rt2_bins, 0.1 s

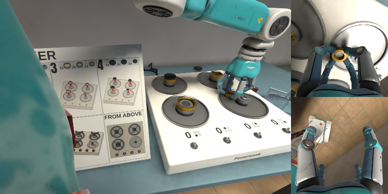R 304 -368 347, 1 1 -100, -49 -87 -1, 126, tips 0 -73 123, 72 0 123, 0 72 123, -72 0 123. L 592 166 78, -1 0 -100, 60 -80 0, 29, tips 0 20 122, 21 0 122, 0 -22 122, -21 0 122. Base. Head 52 38. Camera 130 68 341, 49 62 -61, 78 -62 0

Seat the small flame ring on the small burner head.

0 128 128 128 128 128 128 0 128 128 128 128 128 128 128 128 128 128 128 128 128 128 134 128 128 128 228 128 128 128 128 128 128 128 128 128 128 128 128 128 128 128 128 128
